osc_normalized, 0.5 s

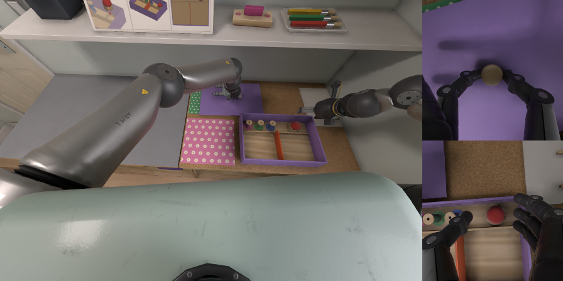R 472 -463 150, 53 -6 -84, -12 -99 0, 60, tips 0 -39 145, 23 38 147, 0 38 147, -23 38 147. L 693 -162 32, 44 -16 -88, -43 -90 -5, 24, tips 0 23 146, 23 -103 129, 0 -19 147, -23 -100 131. Base. Head -4 64. Camera 115 -8 651, 44 -3 -90, -6 -100 0

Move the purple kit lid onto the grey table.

[0.002, 0.000, -0.001, 0.000, 0.000, 0.000, 0.05, 0.000, 0.000, 0.000, 0.000, 0.000, 0.000, 0.000, 0.000, 0.000, 0.000, 0.000, 0.000, 0.000, 0.000, 0.000, 0.000, 0.000, 0.000, 0.99, 0.000, -0.110, -0.069, 0.000, 0.048, 0.035, 0.000, 0.186, -0.120, 0.000, 0.060, 0.049, 0.000, 0.000, 0.000, 0.000, 0.000]
